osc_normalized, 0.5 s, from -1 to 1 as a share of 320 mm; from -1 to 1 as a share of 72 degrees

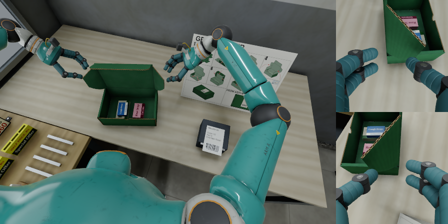R 549 -130 198, -10 70 -70, 99 15 0, 38, tips 0 -28 145, 12 27 146, -12 27 147. L 532 235 200, -4 -72 -70, -100 6 -1, 37, tips 0 28 145, 12 -27 146, -12 -27 146. Base. Camera 99 -154 706, 47 3 -88, 8 -100 1

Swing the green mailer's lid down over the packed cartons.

[-0.004, 0.050, -0.002, 0.001, -0.001, 0.013, 0.40, 0.000, 0.000, 0.000, 0.000, 0.000, 0.000, 0.000, 0.000, 0.000, -0.012, -0.051, 0.001, 0.002, 0.003, 0.007, 0.40, 0.000, 0.000, 0.000, 0.000, 0.000, 0.000, 0.000, 0.000, 0.000, 0.000, 0.000, 0.000]
